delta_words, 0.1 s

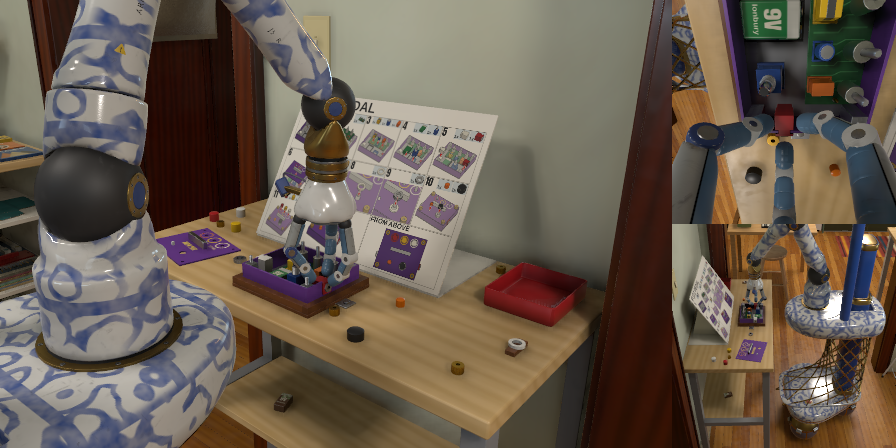R -18 381 847, -3 100 1, 95 3 31, 24, tips 0 -19 146, 18 11 147, -16 10 146. Base. Camera 432, 0 34 94, 100 0 0

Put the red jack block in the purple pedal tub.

R left 1 up 6 open 3t500495502i500500500m500500500 B500500500
